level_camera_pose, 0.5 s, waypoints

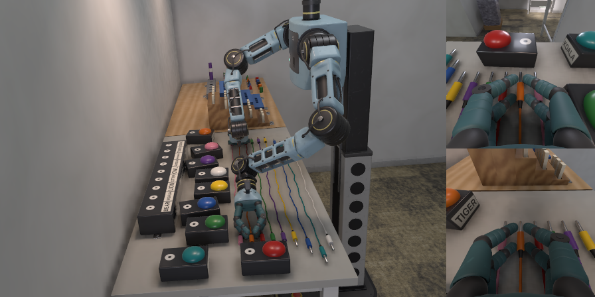R 17 677 1747, -1 53 85, 100 0 1, 7, tips 19 -11 131, 19 12 131, -19 14 131, -19 -14 131. L 27 677 995, 1 53 -85, -100 0 -1, 6, tips 19 11 131, 19 -11 131, -19 -14 131, -19 13 131. Base. Camera 705, -3 38 92, 100 8 0
R504669687499553585600500501007t500500500i500500500m500500500r500500500 L507669499501553415400500499006t500500500i500500500m500500500r500500500 B500500500

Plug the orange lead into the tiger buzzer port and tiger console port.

R504669687499553585600500501000t500506498i500492498m500496498r500506498 L507670499501553415400500499000t500493498i500510497m500507497r500492497
